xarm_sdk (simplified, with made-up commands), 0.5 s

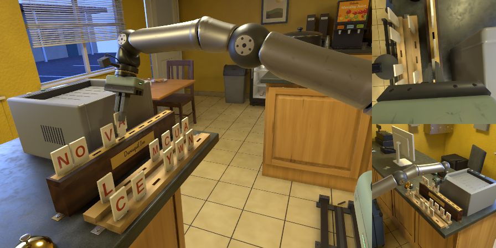R 764 30 171, 4 39 -92, 100 0 4, 5. Base. Camera 253 573 405, 44 -83 -35, -89 -45 -7
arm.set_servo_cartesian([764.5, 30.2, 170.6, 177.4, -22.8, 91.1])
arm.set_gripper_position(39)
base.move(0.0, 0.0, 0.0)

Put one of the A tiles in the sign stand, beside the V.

arm.set_servo_cartesian([768.7, 30.0, 167.1, 177.0, -23.0, 91.2])
arm.set_gripper_position(0)
base.move(0.1, -0.1, 0.0)
